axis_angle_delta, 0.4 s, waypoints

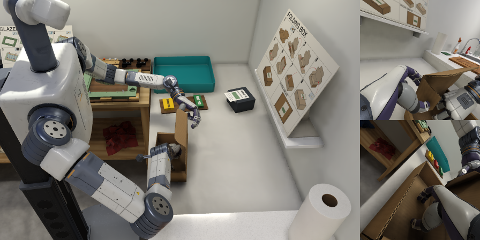R 425 39 819, 26 -2 -96, 16 99 3, 51, tips 16 13 125, 24 80 125, 6 79 125, -10 40 66, -21 39 59. L 506 138 949, -22 -79 -57, -92 35 -14, 48, tips 14 -8 124, 23 -71 126, 6 -71 126, -10 -40 66, -22 -39 59. Base. Camera 328 -779 1854, 11 72 -68, 99 -15 1

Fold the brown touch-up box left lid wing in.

right position: 0.0 -0.2 -1.2; rotation: -0.62 0.43 -0.65 0.6; gripper: 3.5; thumb: 0.6 1.0 0.0; index: 0.0 -0.3 0.0; middle: 0.0 0.0 0.0; ring: -0.1 0.0 0.0; little: 0.0 0.0 0.0
left position: -0.3 -1.0 -0.4; rotation: -0.24 0.83 0.51 0.2; gripper: 3.4; thumb: 0.1 -1.1 0.0; index: 0.0 0.6 -0.1; middle: 0.0 0.5 -0.1; ring: 0.0 0.0 -0.2; little: 0.1 0.0 -0.2
base: 0.0 -0.1 0.0
